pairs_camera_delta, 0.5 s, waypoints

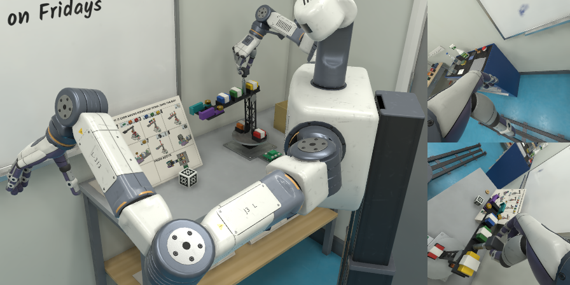R 118 -288 1893, -9 74 67, -75 39 -54, 15, tips 15 26 124, 15 67 125, 6 45 63, -10 43 56, -22 42 51. L -338 90 980, -1 87 48, 98 10 -16, 96, tips 15 12 123, 21 -106 124, 4 -106 125, -13 -107 122, -28 -104 102. Base. Camera 1039, 1 -87 -48

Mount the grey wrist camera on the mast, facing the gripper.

R: position x=+1 y=+12 z=+6 rotation rx=-0.4 ry=+0.3 rz=+0.4 grip=-14 thumb thumb_x=+2 thumb_y=+23 thumb_z=-7 index index_x=+3 index_y=-21 index_z=-7 middle middle_x=+0 middle_y=+0 middle_z=+0 ring ring_x=+0 ring_y=+0 ring_z=+0 little little_x=+0 little_y=+0 little_z=+0 | L: position x=+0 y=+0 z=+0 | base forward=+0 left=+0 turn_left=+0.0
